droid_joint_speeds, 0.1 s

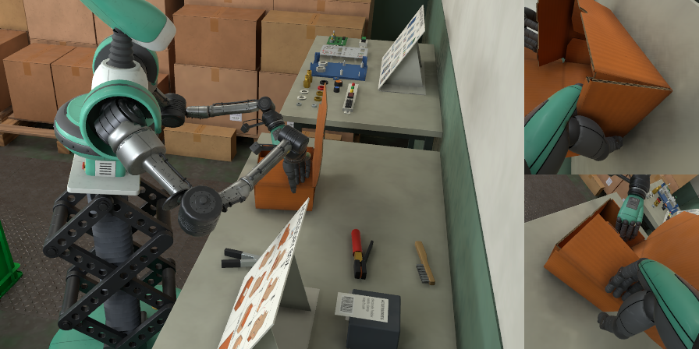R joints 52 45 -44 103 79 -73 -41, 503 -121 112, 12 -3 -99, 19 98 -1, 32, tips 15 24 124, 21 70 126, 4 71 126, -13 71 122, -28 73 109. L joints 31 31 -21 88 75 -68 -97, 562 155 18, 51 -13 -85, 17 99 -5, 5, tips 12 -29 125, 21 -47 123, 4 -49 124, -12 -52 121, -28 -54 109. Torso joints 237. Base. Camera 157 -1586 993, 15 86 -49, 99 -16 2

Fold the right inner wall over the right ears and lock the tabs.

[0.00, 0.00, 0.00, 0.00, 0.00, 0.00, 0.00, 0.68, 0.000, 0.000, 0.000, 0.000, 0.000, 0.000, 0.000, 0.000, 0.000, 0.000, 0.000, 0.000, 0.000, 0.000, 0.000, 0.00, 0.00, 0.00, 0.00, 0.00, 0.00, 0.00, 1.00, 0.000, 0.000, 0.000, 0.000, 0.000, 0.000, 0.000, 0.000, 0.000, 0.000, 0.000, 0.000, 0.000, 0.000, 0.000, 0.000, 0.000, 0.000, 0.00]
